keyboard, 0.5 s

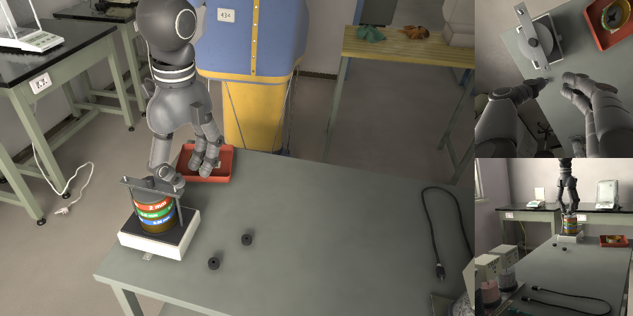R -93 386 435, 0 100 0, 66 0 76, 28, tips 0 -26 176, 15 25 178, -15 24 178. Base. Camera 580, -1 63 77, 100 1 0

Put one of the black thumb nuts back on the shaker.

> d88 f78 s11 e34
